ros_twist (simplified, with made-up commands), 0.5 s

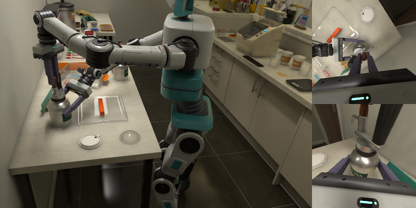R 598 193 874, 42 79 -45, 88 -48 0, 99. L 589 219 1035, 0 0 -100, 22 98 0, 21. Base. Camera 73 1150 1521, 6 -86 -50, -99 -11 7

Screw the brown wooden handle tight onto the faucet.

right_twist: {linear: {x: 0.000, y: 0.000, z: 0.000}, angular: {x: 0.00, y: 0.00, z: 0.00}}
right_gripper: {position: 0.089}
left_twist: {linear: {x: 0.000, y: 0.000, z: 0.000}, angular: {x: 0.00, y: 0.00, z: 0.02}}
left_gripper: {position: 0.033}
cmd_vel: {linear: {x: 0.000, y: 0.000}, angular: {z: 0.000}}
